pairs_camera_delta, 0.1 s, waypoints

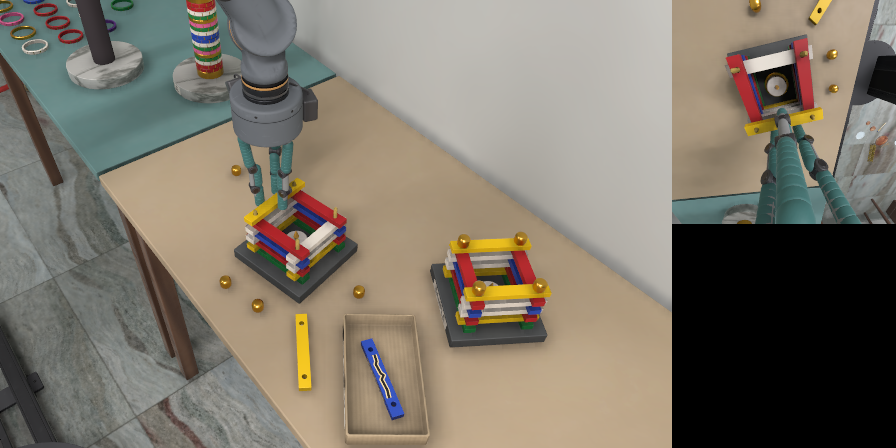R -103 -47 933, -3 68 73, -17 72 -68, 27. Camera 760, 4 -68 -73

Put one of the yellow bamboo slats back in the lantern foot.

position x=+0 y=+2 z=+2 rotation rx=+0.0 ry=+0.0 rz=+0.0 grip=-9
